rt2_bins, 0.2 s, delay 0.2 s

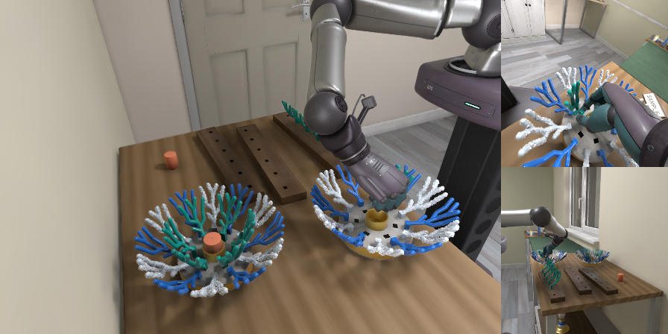R 402 149 59, -26 -11 -96, -40 91 0, 0, tips 16 37 124, 16 57 125, 6 45 63, -10 43 56, -22 42 51. Base. Camera 810 531 508, -25 -78 -57, -94 34 -6

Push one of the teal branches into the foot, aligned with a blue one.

0 127 128 122 128 128 128 255 128 128 128 128 128 128 128 128 128 128 128 128 128 128 128 128 128 128
